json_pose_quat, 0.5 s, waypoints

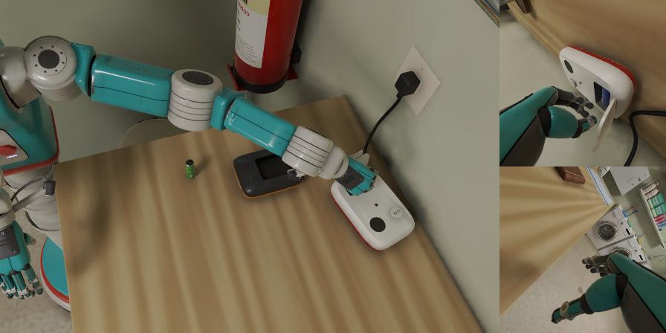R 317 58 73, 0 0 -100, 100 0 0, 63, tips 10 -8 81, 14 69 82, 3 70 83, -8 70 80, -19 69 68. L 319 600 67, -41 71 -57, -91 -33 25, 5, tips 10 -25 82, 17 -42 84, 4 -38 82, -7 -27 44, -14 -26 40. Camera 570 260 678, -45 22 -86, 33 94 7
{"right": {"position": [0.317, 0.058, 0.073], "rotation": [0.000, -0.707, -0.707, 0.001], "gripper": 0.063, "thumb": [0.010, -0.008, 0.081], "index": [0.014, 0.069, 0.082], "middle": [0.003, 0.070, 0.083], "ring": [-0.008, 0.070, 0.080], "little": [-0.019, 0.069, 0.068]}, "left": {"position": [0.319, 0.600, 0.067], "rotation": [0.168, -0.690, 0.555, 0.433], "gripper": 0.005, "thumb": [0.010, -0.025, 0.082], "index": [0.017, -0.042, 0.084], "middle": [0.004, -0.038, 0.082], "ring": [-0.007, -0.027, 0.044], "little": [-0.014, -0.026, 0.040]}}

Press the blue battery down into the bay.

{"left": {"position": [0.320, 0.591, 0.097], "gripper": 0.044, "thumb": [0.010, -0.003, 0.082], "index": [0.016, -0.058, 0.083], "middle": [0.004, -0.058, 0.082], "ring": [-0.006, -0.027, 0.043]}}
